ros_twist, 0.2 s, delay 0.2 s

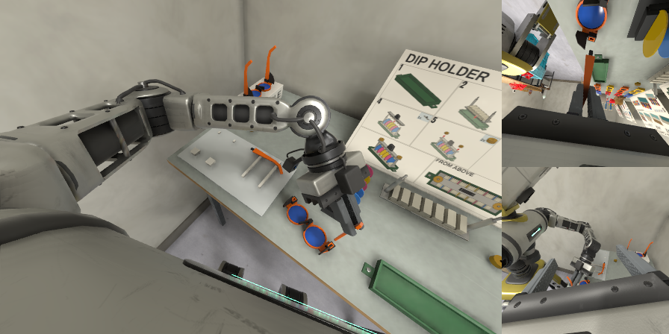R 323 -229 407, 0 98 -21, 97 5 23, 110. L 266 -114 138, -46 -61 -64, 79 -62 3, 10. Base. Head 19 54. Camera 109 24 462, 55 19 -81, 33 -94 0

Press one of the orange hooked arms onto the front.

right_twist: {linear: {x: 0.000, y: 0.000, z: 0.000}, angular: {x: 0.00, y: 0.00, z: 0.00}}
right_gripper: {position: 0.110}
left_twist: {linear: {x: -0.001, y: -0.001, z: -0.010}, angular: {x: 0.00, y: 0.00, z: 0.02}}
left_gripper: {position: 0.000}
cmd_vel: {linear: {x: 0.000, y: 0.000}, angular: {z: 0.00}}
head: {pan: 0.00, tilt: 0.00}
